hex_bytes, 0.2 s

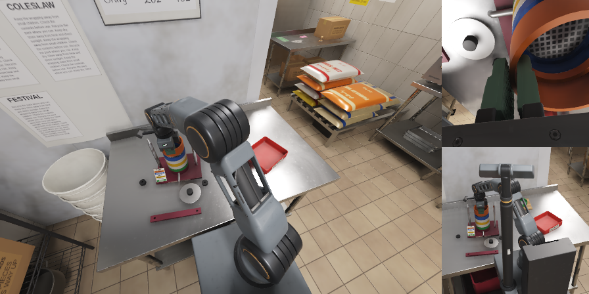R -217 538 459, 0 100 0, -16 0 99, 8. Base. Head -18 48. Camera 747, 0 75 66, 100 0 0

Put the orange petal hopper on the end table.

87D7167307FF80477EFFF800800800800800
